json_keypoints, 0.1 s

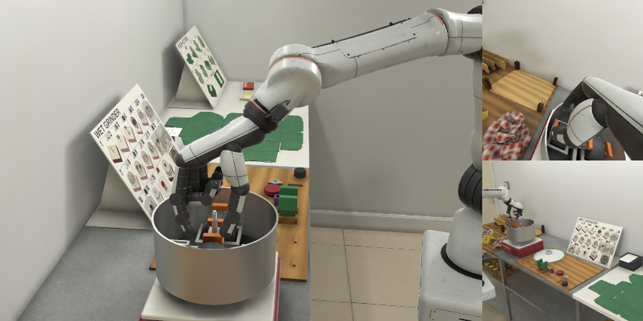R 564 437 1050, -5 28 -96, 98 18 0, 23, tips 21 34 177, 22 97 178, 9 61 102, -14 58 91, -30 56 82. Base. Camera 266 1207 1541, 27 -87 -41, -95 -30 1
{"arm": {"points": [569.9, 403.5, 1164.8, 542.7, 433.3, 1049.7, 585.4, 441.1, 1049.8], "thumb": [21.5, 34.3, 176.6], "index": [21.7, 96.7, 178.2], "middle": [9.4, 61.4, 102.2], "ring": [-14.4, 58.0, 90.6], "little": [-30.5, 55.9, 82.0]}, "base": [0.0, 0.0, 0.000]}

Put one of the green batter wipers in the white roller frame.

{"arm": {"points": [570.1, 402.8, 1177.5, 541.3, 432.0, 1062.4, 586.6, 440.3, 1062.4], "thumb": [21.6, 32.8, 176.6], "index": [21.6, 99.4, 178.1], "middle": [8.8, 61.4, 104.6], "ring": [-14.4, 57.6, 92.6], "little": [-29.8, 56.0, 83.0]}, "base": [-0.1, 0.0, 0.000]}
